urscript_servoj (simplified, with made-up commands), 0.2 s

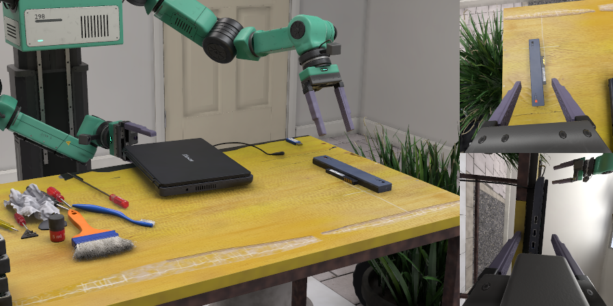R joints -14 7 -67 72 -119 -62 34, 294 115 732, 97 26 0, 0 0 100, 65. L joints 34 42 1 64 -137 74 -18, 594 418 815, 52 1 -86, 1 -100 0, 65. Torso joints 674. Camera 1811 -553 1230, -83 48 -29, 50 87 1
right: servoj([-0.2504, 0.1197, -1.1728, 1.2539, -2.0817, -1.0883, 0.5864])
right: rq_move(48)
left: servoj([0.5864, 0.7321, 0.0243, 1.1211, -2.3837, 1.2941, -0.3099])
left: rq_move(48)
set_torso([0.674])

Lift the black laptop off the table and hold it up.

right: servoj([-0.2338, 0.1098, -1.1650, 1.2475, -2.0724, -1.0703, 0.5847])
left: servoj([0.5849, 0.7328, 0.0249, 1.1227, -2.3829, 1.2946, -0.3096])
